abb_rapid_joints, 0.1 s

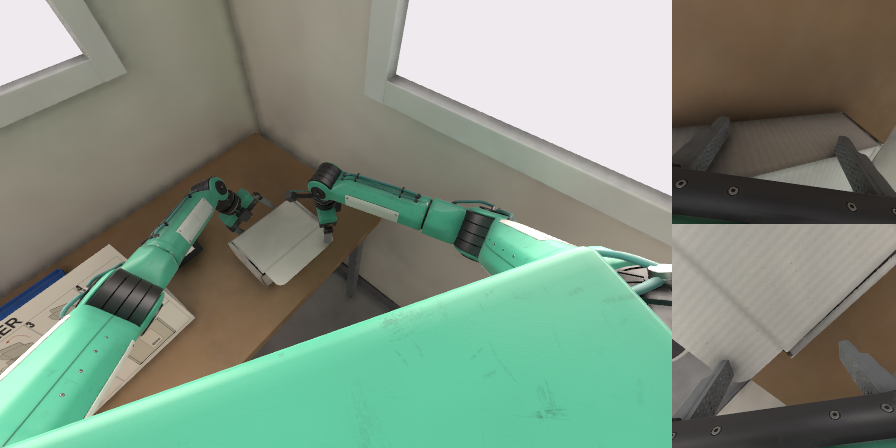R joints 39 25 -59 80 42 -80 -39, 607 -147 901, 10 4 -99, 99 -11 9, 110. L joints 48 4 -50 34 66 -61 37, 711 41 858, 4 -45 -89, 41 -81 42, 109. Torso joints 876. Base. Camera 124 -24 1654, 52 -18 -84, -32 -95 0
T_ROB_R: MoveAbsJ [38.6,24.7,-58.8,80.4,42.4,-80.0,-39.2], vmax, fine, tool0;
T_ROB_R: g_MoveTo 109.6;
T_ROB_L: MoveAbsJ [47.7,3.9,-50.4,34.3,65.8,-61.2,37.0], vmax, fine, tool0;
T_ROB_L: g_MoveTo 109.1;
Set_torso [876.4];
Set_base [0.0,0.0,0.0];

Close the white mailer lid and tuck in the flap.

T_ROB_R: MoveAbsJ [36.0,25.3,-58.9,80.2,39.2,-73.4,-39.0], vmax, fine, tool0;
T_ROB_L: MoveAbsJ [47.5,3.5,-50.5,33.7,65.7,-60.7,36.9], vmax, fine, tool0;
Set_base [0.1,0.0,0.0];
